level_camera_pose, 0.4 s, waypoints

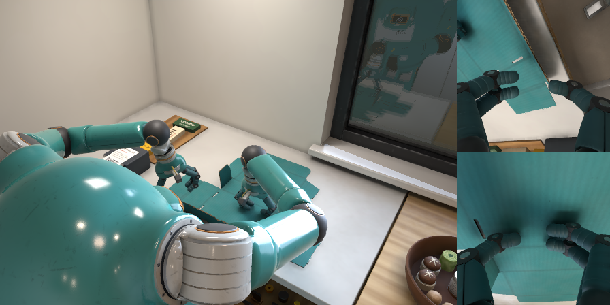R 94 844 908, 8 99 14, -84 -1 54, 31, tips 0 -25 130, 12 23 129, -12 23 131. L -140 760 896, 22 97 10, -89 24 -38, 37, tips 0 28 130, 12 -27 130, -12 -26 130. Base. Camera 847, 0 56 83, 100 -1 0
R524711477508599514416499554031t500500500i500500500m500500500 L465690474522597510411524462037t500500500i500500500m500500500 B500500500

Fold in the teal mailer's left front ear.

R524715477510599514416501554039t500499502i500515510m500501500 L465696474520598509410522463037
